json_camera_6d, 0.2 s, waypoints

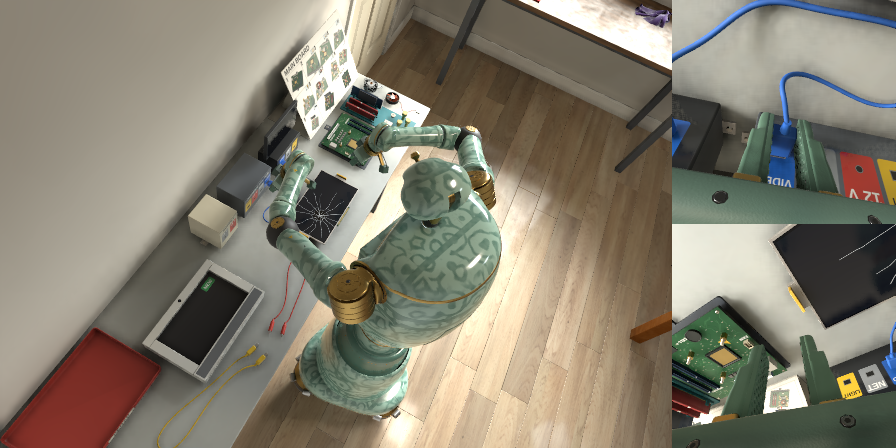R 73 -224 1753, -37 23 90, -72 54 -44, 29. L -214 -133 1758, -48 27 83, -46 73 -50, 19. Base. Camera 1525, 15 -49 -86
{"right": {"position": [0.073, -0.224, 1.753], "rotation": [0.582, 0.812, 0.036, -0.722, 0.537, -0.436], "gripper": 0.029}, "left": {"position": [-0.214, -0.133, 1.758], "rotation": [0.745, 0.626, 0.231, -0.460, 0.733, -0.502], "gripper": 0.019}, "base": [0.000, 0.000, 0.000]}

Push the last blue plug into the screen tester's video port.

{"right": {"position": [0.073, -0.224, 1.753], "rotation": [0.582, 0.812, 0.035, -0.722, 0.537, -0.436], "gripper": 0.029}, "left": {"position": [-0.227, -0.138, 1.760], "rotation": [0.743, 0.626, 0.235, -0.458, 0.733, -0.502], "gripper": 0.010}, "base": [0.000, 0.000, 0.000]}
